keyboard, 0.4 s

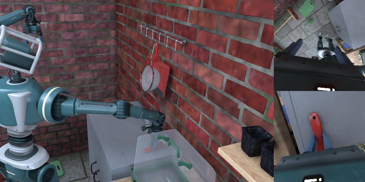R 126 930 1244, -12 99 -8, -48 1 88, 24. L -651 384 1566, 0 100 0, 92 0 -40, 110. Camera 1844, 1 41 91, 100 -3 0

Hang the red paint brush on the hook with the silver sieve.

R> a35 r4 s41 q9 x24
